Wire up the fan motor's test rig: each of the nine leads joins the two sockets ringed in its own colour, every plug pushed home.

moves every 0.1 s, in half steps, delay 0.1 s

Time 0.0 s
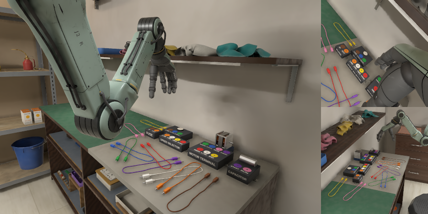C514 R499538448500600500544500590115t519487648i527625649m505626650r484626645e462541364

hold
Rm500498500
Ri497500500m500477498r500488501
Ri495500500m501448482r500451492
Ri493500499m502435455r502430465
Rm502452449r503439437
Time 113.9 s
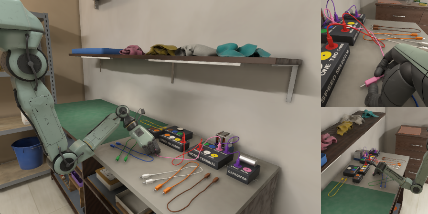C514 R496621477545586525549500413010t523536628i524578630m508552589r487549579e399611432

Rt499502500i500497499r500500501
Rt500507498i501494498m500500497r500500497
Rt501511496i502491496m500500496
Ri501492497r500500496
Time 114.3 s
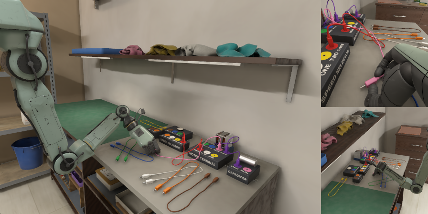C514 R496621478545586526549500413009t522536628i524576629m508552589r487548580e399611432

Rt500504499i500497499m500500496r500500496
Rt499498502i499502502m500500496
Rm500500496r500500497
Ri500501502m500500496r500500497
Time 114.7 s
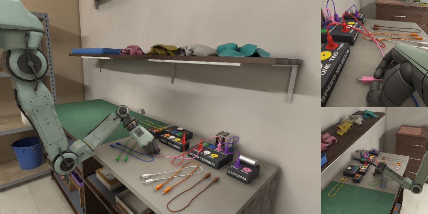C514 R496621478545586525549500413000t523543626i525570628m508552583r487548575e399612432

Rt500500501m500501498r500501498
Rm500501500r500502499
R503500501m500500502r500501501
R521480501498496492500m500500503r500500502
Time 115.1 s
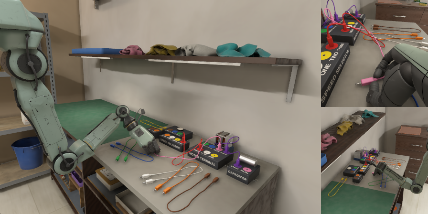C514 R496621478545586526549500413002t522542627i524572630m508553580r487549572e399612432

R542454499496492479500m500500503r500499503
R564430497495488467500t500498501i499501501m499500507r500499506
R579412496491486460500t500494501i499505501m499500507r500499506
R572414495489486461500
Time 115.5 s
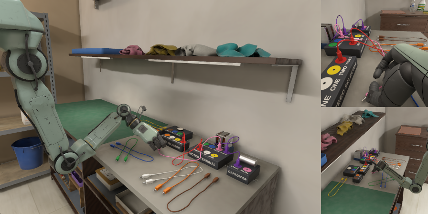C514 R505612477555579526553491416002t522542628i524572630m508552584r487549575e400611432

R537452497493492477500
R509486500i500502500
hold
hold
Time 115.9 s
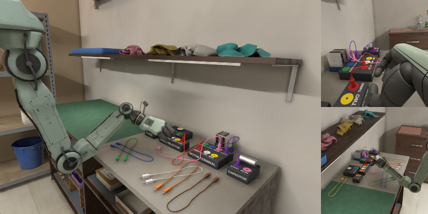C514 R515600477566570526556477420009t522536629i524577631m507553590r487548580e402611433

R511484499496498493500
R521468498495496485500
R525462496494494483500
R528458497492494479500
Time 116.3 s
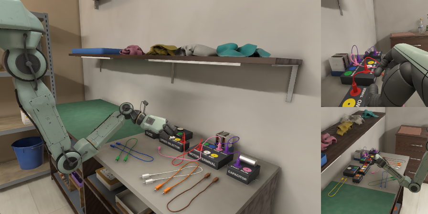C514 R518596477570567526556472422010t522536629i524577631m507553590r487548580e403611433

R539428498486490467500
R547400501478484455500
R547384504470482450500
R538380508464482446500
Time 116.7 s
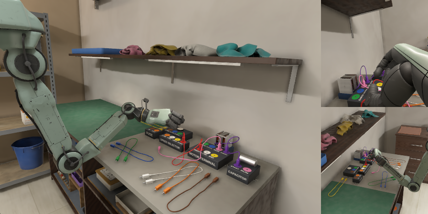C514 R527580476582552525553450431010t522536629i524577631m507553590r487548580e404610433

R523382515460480446500
R513392522455480446500
R504406530452482448500
R494424537449480452500
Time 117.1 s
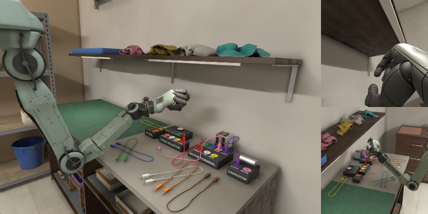C514 R533553480593525526534415459010t522536629i524577631m507553590r487548580e408610432

R484442544451476455500
R478458549454472458500
R472474552454470462500
R468488547455470464500
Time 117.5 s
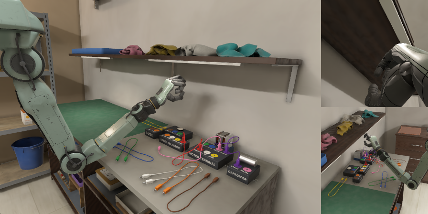C514 R530539490593505536506400498010t522536629i524577631m507553590r487548580e411609430

R463502543453472465500
R463522538446476464500
R466548535440478465500
R469568527439478468500
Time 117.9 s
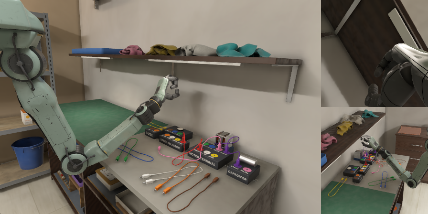C514 R523540500585498553477409534010t522536629i524577631m507553590r487548580e414609428

R470582517439476472500
R470596504437476478500
R471608492437476482500
R473614478439474486500
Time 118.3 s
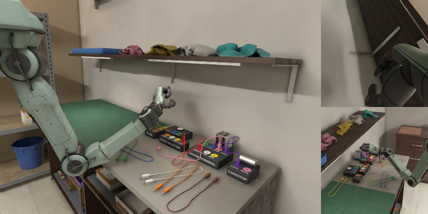C514 R515558505576508565451440564010t522536629i524577631m507553590r487548580e416608425

R474614466441474489500
R472612454445476494500
R470610445448476499500
R468604436450476503500
